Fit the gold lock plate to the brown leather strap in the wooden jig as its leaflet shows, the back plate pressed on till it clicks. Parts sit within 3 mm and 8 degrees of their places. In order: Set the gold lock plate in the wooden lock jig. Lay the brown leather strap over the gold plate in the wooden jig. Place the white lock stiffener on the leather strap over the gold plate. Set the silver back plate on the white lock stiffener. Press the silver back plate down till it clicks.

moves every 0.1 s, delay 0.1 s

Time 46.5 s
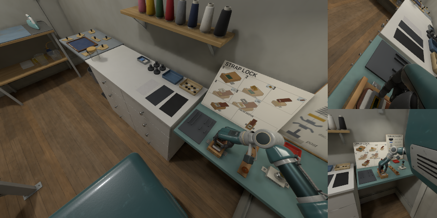C552 R573652313499600502426498567011t516529624i515566625m506543575r490540566l479539560e600599218

R500493498t497488501i500508500
R501483498t498481500i501507499
R502472499t500482499i501510499e508486498
R504464499t501490500i500509500
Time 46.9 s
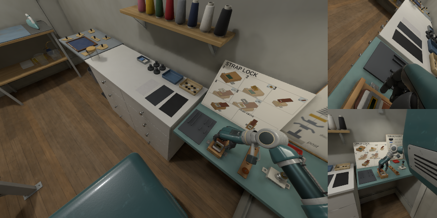C552 R572647311499600501426498567031t513514625i515577625m506543575r490540566l479539560e600598216

R507464501t502498500
R507472501
R504483501
Rt500501500
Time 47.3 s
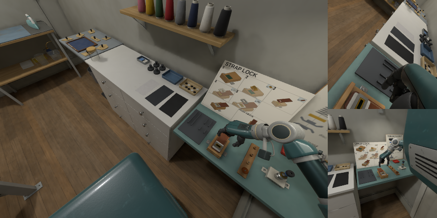C552 R575635311498600502426498567040t515509625i515584626m506543575r490540566l479539560e603592216

R499498500
hold
hold
hold
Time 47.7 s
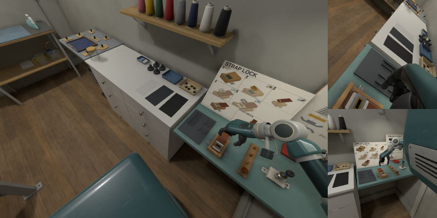C552 R576634311498600502426498567039t515509625i515584626m506543575r490540566l479539560e604591216

hold
hold
hold
hold
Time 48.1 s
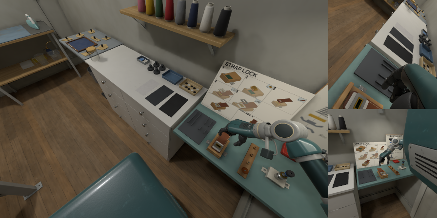C552 R576634311498600502426498567039t515509625i515584626m506543575r490540566l479539560e604591216

done
